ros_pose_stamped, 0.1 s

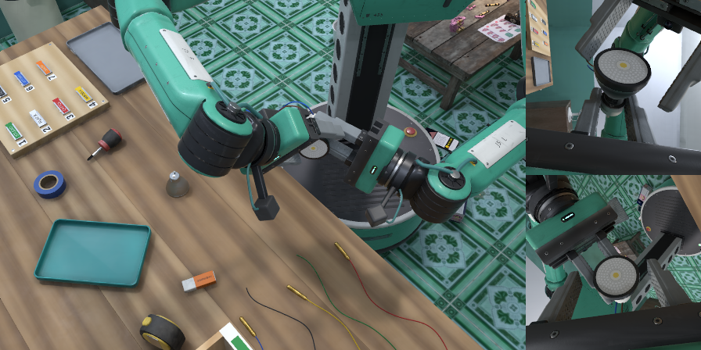R 594 -302 299, -40 68 -62, -6 -69 -72, 76. L 552 -288 290, -58 -80 16, -4 22 97, 27. Camera 1071 -414 887, -59 4 -81, 9 100 -2
right_pose: {position: {x: 0.5941, y: -0.3020, z: 0.2989}, orientation: {x: -0.899, y: -0.053, z: 0.198, w: 0.387}}
right_gripper: {position: 0.0757}
left_pose: {position: {x: 0.5520, y: -0.2880, z: 0.2901}, orientation: {x: 0.600, y: -0.248, z: -0.175, w: 0.741}}
left_gripper: {position: 0.0268}

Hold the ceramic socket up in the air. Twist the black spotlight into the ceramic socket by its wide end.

right_pose: {position: {x: 0.5943, y: -0.3049, z: 0.2988}, orientation: {x: -0.899, y: -0.052, z: 0.207, w: 0.383}}
left_pose: {position: {x: 0.5511, y: -0.2910, z: 0.2908}, orientation: {x: 0.597, y: -0.245, z: -0.171, w: 0.745}}
left_gripper: {position: 0.0169}
